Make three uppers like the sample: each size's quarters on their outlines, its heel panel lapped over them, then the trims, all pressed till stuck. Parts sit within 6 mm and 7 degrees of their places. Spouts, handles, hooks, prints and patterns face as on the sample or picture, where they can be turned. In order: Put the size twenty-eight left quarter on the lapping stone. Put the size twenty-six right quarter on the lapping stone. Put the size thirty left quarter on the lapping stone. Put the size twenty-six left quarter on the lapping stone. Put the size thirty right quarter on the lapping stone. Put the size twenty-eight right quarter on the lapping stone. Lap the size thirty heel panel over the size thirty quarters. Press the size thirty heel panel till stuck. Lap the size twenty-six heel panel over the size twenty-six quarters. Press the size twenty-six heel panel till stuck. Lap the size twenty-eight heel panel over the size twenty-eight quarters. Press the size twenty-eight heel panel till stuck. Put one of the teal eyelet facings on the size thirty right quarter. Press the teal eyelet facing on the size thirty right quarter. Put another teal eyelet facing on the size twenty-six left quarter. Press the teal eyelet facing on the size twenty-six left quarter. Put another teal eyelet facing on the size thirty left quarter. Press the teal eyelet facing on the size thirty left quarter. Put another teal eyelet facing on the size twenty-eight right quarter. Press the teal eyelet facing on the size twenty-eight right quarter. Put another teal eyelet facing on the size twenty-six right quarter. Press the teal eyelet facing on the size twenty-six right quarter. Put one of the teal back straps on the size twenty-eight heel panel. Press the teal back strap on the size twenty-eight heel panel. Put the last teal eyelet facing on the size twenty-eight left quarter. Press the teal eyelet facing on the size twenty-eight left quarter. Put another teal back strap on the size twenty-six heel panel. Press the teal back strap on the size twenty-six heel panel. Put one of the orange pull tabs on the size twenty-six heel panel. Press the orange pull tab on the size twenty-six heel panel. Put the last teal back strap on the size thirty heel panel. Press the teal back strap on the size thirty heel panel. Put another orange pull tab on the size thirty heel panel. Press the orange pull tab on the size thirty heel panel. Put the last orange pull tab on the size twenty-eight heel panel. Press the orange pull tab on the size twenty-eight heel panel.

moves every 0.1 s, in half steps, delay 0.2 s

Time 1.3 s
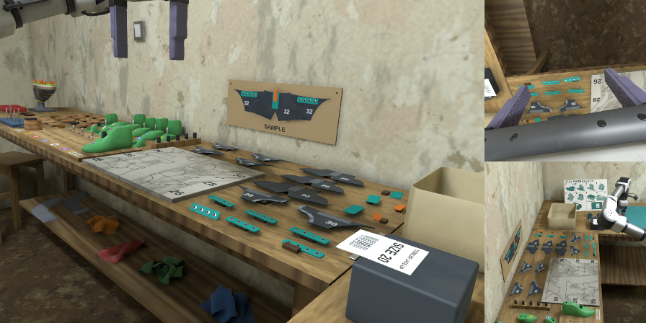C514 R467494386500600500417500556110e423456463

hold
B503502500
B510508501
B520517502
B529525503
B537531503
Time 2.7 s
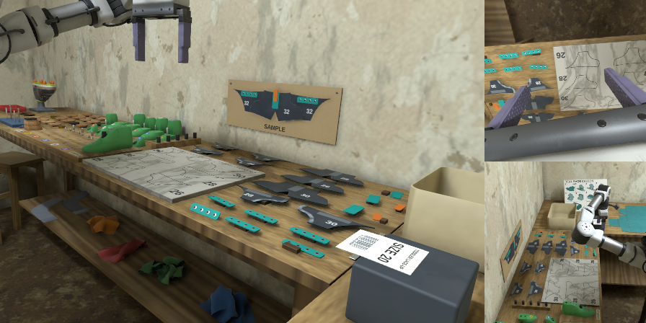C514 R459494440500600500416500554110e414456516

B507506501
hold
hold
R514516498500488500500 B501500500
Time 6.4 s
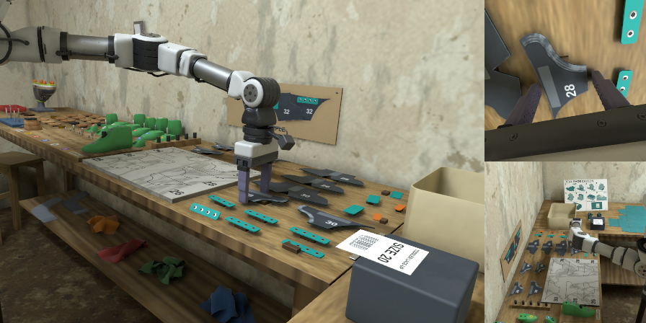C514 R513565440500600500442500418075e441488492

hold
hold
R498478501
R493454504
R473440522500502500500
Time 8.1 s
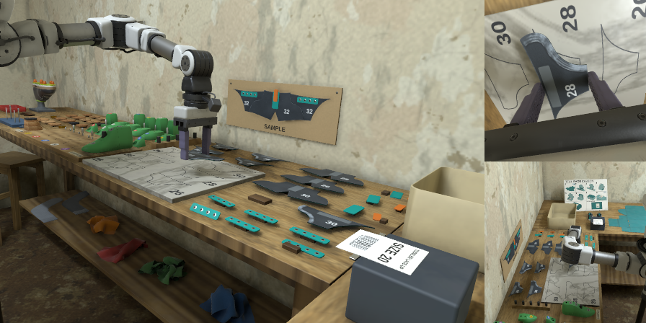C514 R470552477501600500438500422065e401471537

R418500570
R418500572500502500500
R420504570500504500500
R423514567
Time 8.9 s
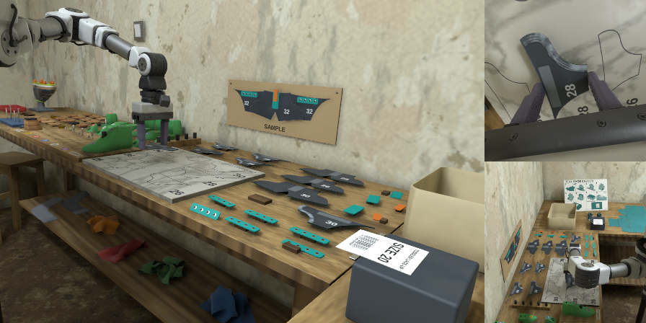C514 R438555506500600500435500424065e363468549

R498510501
hold
hold
R503510503
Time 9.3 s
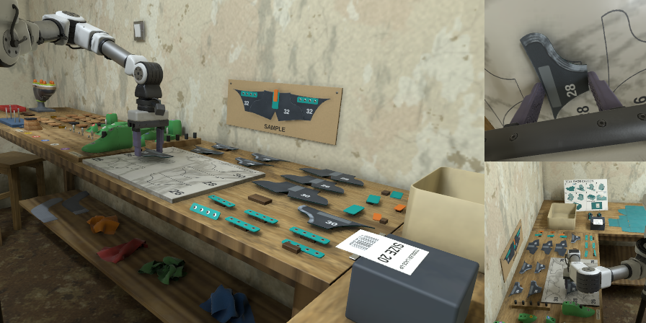C514 R435560508500600500435500424065e361471549

R506520507500502500500
R505520505
R502514501
R500506500
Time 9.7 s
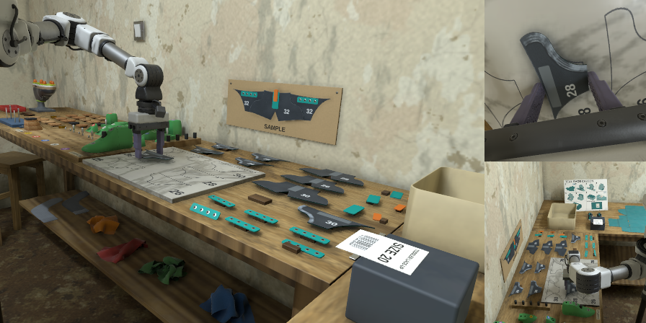C514 R436562509500600501434500425065e362472550

R500502500500500500510
R500502500500500500507
hold
hold
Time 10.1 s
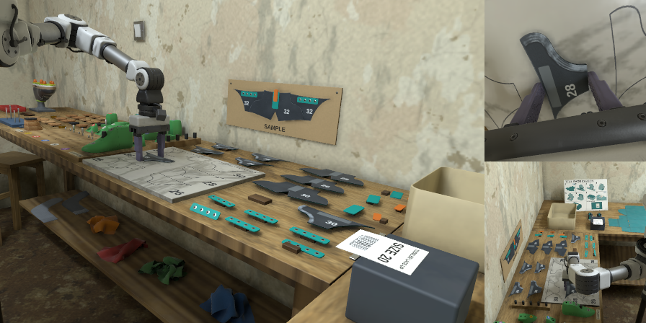C514 R436564509500600500434500425065e362473550

hold
hold
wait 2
R502480501
R509458502
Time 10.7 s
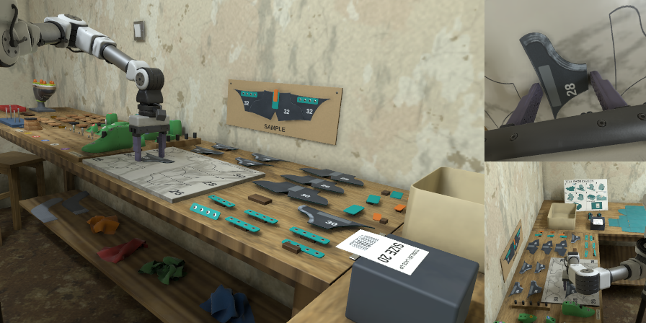C514 R436564509500600500434500425072e362473550

R534450503500498500500
R564454507
R588470509500498500500
R596486511500498500500
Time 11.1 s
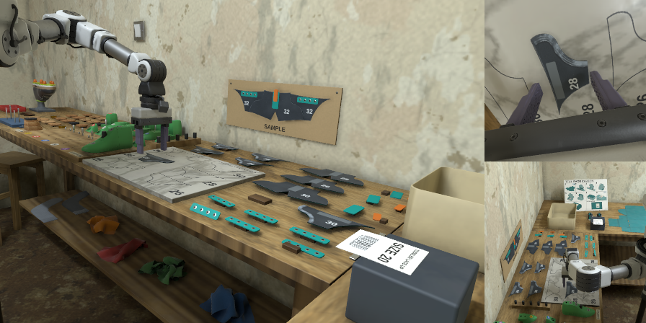C514 R441555509500600500435500424072e366469548

R600496510500496500500
R600500510
R602502509502498499500
R602500509502498499500
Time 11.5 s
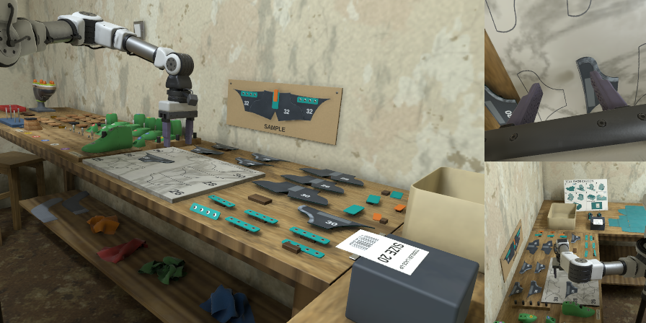C514 R462552511500600500436500423072e384472545

R601500512501496498500
R601502512
R601502512500498500500
R600502510500498500500
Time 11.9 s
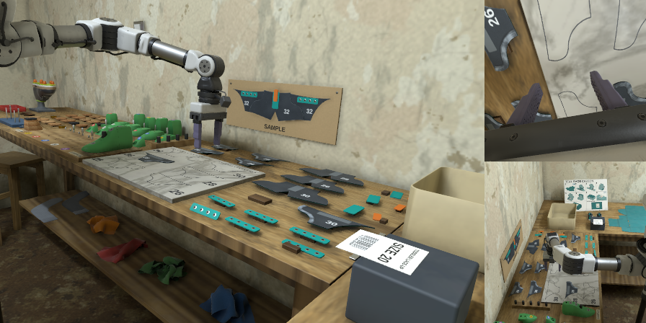C514 R484552513500600500438500422072e401476538

R596506511502496499500
R588512509
R558524507
R528530505
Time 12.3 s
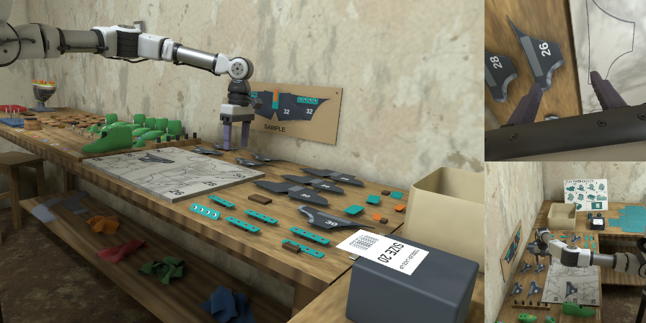C514 R505553515499600499439499420072e419482526

R509520504501500498500
hold
hold
hold
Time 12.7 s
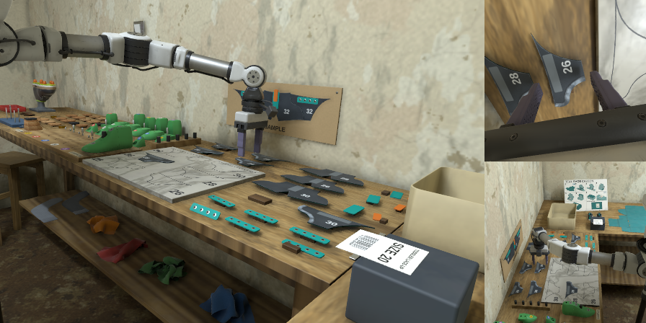C514 R511558516500600500440500420072e422485523

R502520499
R503538497
R501540496
R499526498
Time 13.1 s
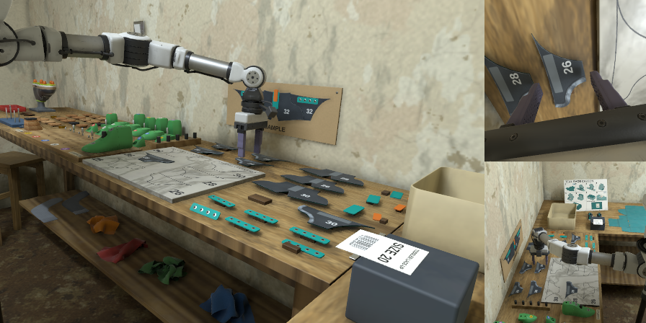C514 R511560516500600500440500420072e422487522

R500512500
hold
hold
R500500500500500500479
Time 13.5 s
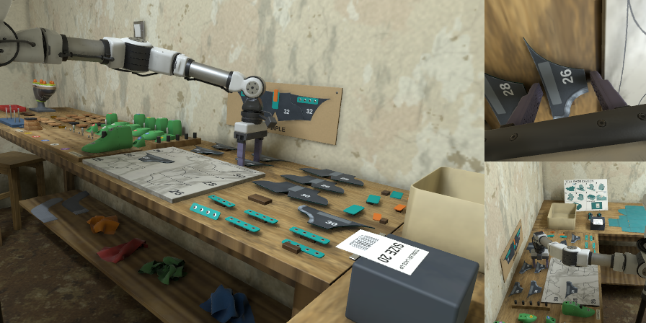C514 R511565515500600500440500420072e423489522

hold
hold
hold
hold
hold
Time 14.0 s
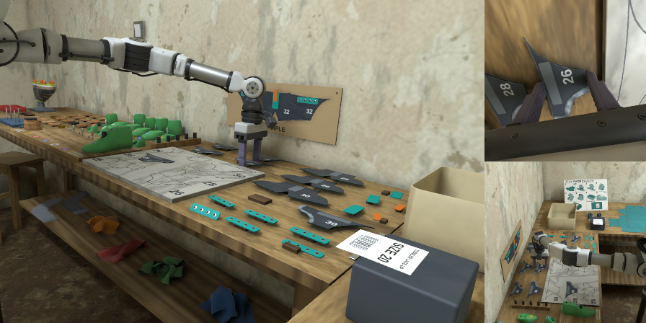C514 R511565515500600500440500420061e423489522

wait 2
R499476498
R494452493
R474442474500502500500
R453448449
R438466432500502500500
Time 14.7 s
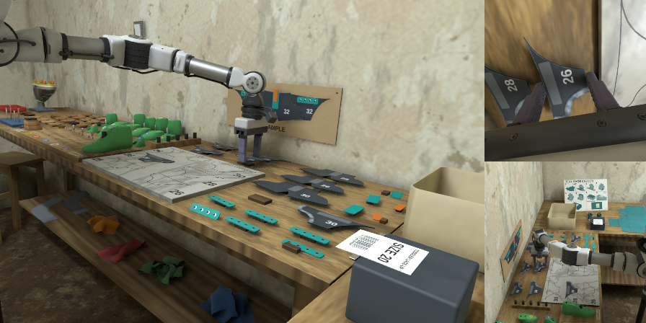C514 R510558514500600500440500420061e420484524

R429484422498502501500
R424496419
R424500419499502502500
R426502419498504501500
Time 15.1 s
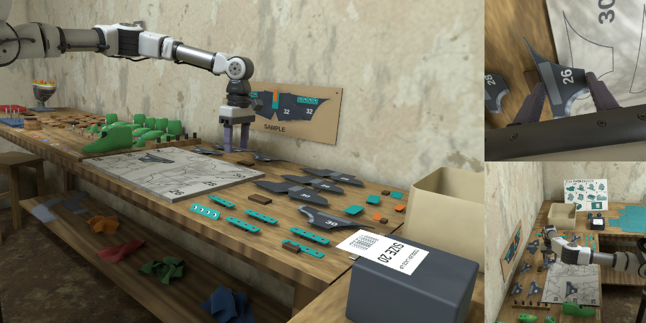C514 R497552499501600500438501421061e412477531

R425502417
R425500417498502501500
R426500419501502502500
R426500419501504502500
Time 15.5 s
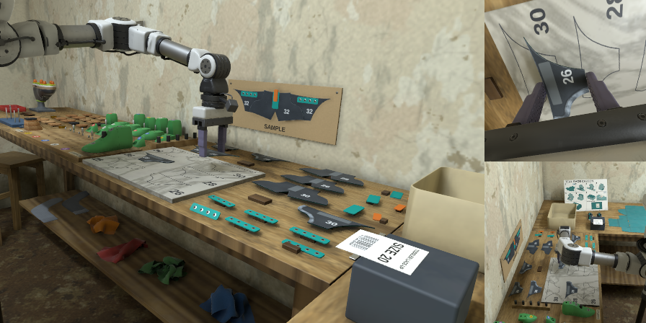C514 R480552482501600500437501423061e408473533

R426502419
R429512424498502501500
R437522430498502501500
R458532453
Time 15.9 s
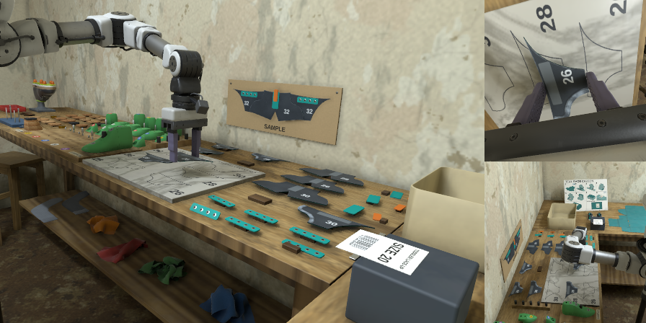C514 R464553465501600501435501424061e409470532

R480536479
R494526493
hold
hold
